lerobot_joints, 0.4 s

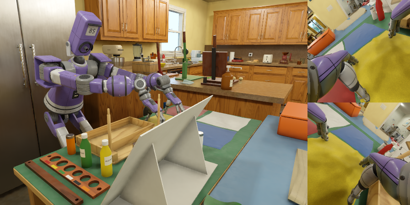R joints 114 -3 -81 46 51 -67 52, 696 68 24, -6 0 -100, 100 3 -6, 96, tips 15 -12 122, 21 106 124, 4 107 125, -12 107 121. L joints 99 37 -55 69 52 -69 23, 696 252 24, -6 0 -100, -100 4 6, 96, tips 15 12 123, 21 -105 125, 4 -106 125, -12 -106 122. Torso joints 318. Base. Camera 1345 -767 424, -60 76 -26, 79 62 1
{"right_j1.pos": 113.9, "right_j2.pos": -3.2, "right_j3.pos": -81.1, "right_j4.pos": 45.8, "right_j5.pos": 51.0, "right_j6.pos": -67.4, "right_j7.pos": 51.6, "right_grip.pos": 100, "right_thumb_x.pos": 14.9, "right_thumb_y.pos": -12.4, "right_thumb_z.pos": 122.5, "right_index_x.pos": 20.8, "right_index_y.pos": 105.9, "right_index_z.pos": 124.1, "right_middle_x.pos": 4.2, "right_middle_y.pos": 106.7, "right_middle_z.pos": 125.4, "right_ring_x.pos": -12.3, "right_ring_y.pos": 107.0, "right_ring_z.pos": 121.4, "left_j1.pos": 99.1, "left_j2.pos": 36.9, "left_j3.pos": -54.8, "left_j4.pos": 68.9, "left_j5.pos": 51.9, "left_j6.pos": -69.2, "left_j7.pos": 22.5, "left_grip.pos": 100, "left_thumb_x.pos": 14.6, "left_thumb_y.pos": 12.2, "left_thumb_z.pos": 122.7, "left_index_x.pos": 20.9, "left_index_y.pos": -104.5, "left_index_z.pos": 124.6, "left_middle_x.pos": 3.8, "left_middle_y.pos": -106.2, "left_middle_z.pos": 125.4, "left_ring_x.pos": -12.5, "left_ring_y.pos": -106.4, "left_ring_z.pos": 122.0, "t1.pos": 318.0, "forward.pos": 0.0, "left.pos": 0.0, "turn_left.pos": 0.0}

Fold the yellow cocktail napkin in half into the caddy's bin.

{"right_j1.pos": 113.6, "right_j2.pos": -0.9, "right_j3.pos": -83.8, "right_j4.pos": 52.7, "right_j5.pos": 50.5, "right_j6.pos": -69.9, "right_j7.pos": 58.8, "right_grip.pos": 100, "right_thumb_x.pos": 14.8, "right_thumb_y.pos": -12.4, "right_thumb_z.pos": 122.5, "right_index_x.pos": 21.1, "right_index_y.pos": 105.6, "right_index_z.pos": 124.0, "right_middle_x.pos": 4.1, "right_middle_y.pos": 106.7, "right_middle_z.pos": 125.3, "right_ring_x.pos": -12.2, "right_ring_y.pos": 106.8, "right_ring_z.pos": 121.4, "left_j1.pos": 96.6, "left_j2.pos": 39.1, "left_j3.pos": -54.8, "left_j4.pos": 74.8, "left_j5.pos": 50.0, "left_j6.pos": -70.5, "left_j7.pos": 28.4, "left_grip.pos": 100, "left_thumb_x.pos": 15.4, "left_thumb_y.pos": 12.3, "left_thumb_z.pos": 122.3, "left_index_x.pos": 21.1, "left_index_y.pos": -106.1, "left_index_z.pos": 123.8, "left_middle_x.pos": 3.9, "left_middle_y.pos": -106.4, "left_middle_z.pos": 125.4, "left_ring_x.pos": -12.5, "left_ring_y.pos": -106.6, "left_ring_z.pos": 122.0, "t1.pos": 317.8, "forward.pos": -0.1, "left.pos": 0.0, "turn_left.pos": 0.0}
